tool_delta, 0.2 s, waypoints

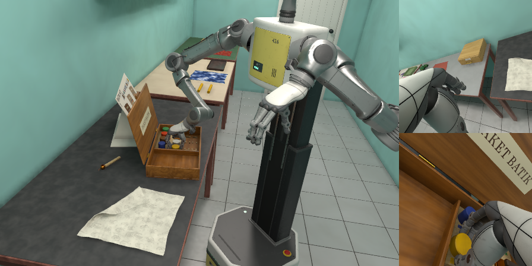R -77 829 1434, 1 99 12, -97 -2 22, 35, tips 14 24 134, 26 75 136, 7 75 135, -11 46 60. L 214 383 764, 0 100 0, 86 0 51, 104, tips 9 10 133, 25 -112 135, 7 -113 135, -11 -113 131. Base. Camera 868, 3 46 89, 100 -6 0

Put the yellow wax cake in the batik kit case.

R500500502500500500485t502518496i499490498m500491497r500500500 L500500500500500500500 B500500500
